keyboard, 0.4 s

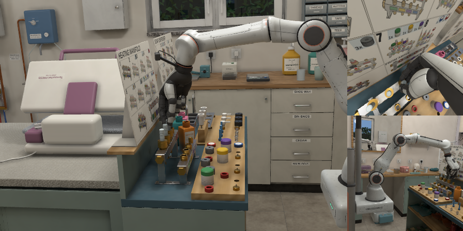R -41 396 1461, -9 91 -40, -37 34 87, 9, tips 21 53 176, 33 80 176, 9 87 178, -14 58 86, -30 57 78. Base. Camera 1435, -1 25 97, 100 5 0

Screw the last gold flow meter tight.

> f1 s1 e31 x9 thumb -1 -5 3 index 0 2 1 middle 0 1 0 ring 1 1 -5 little -1 1 -3
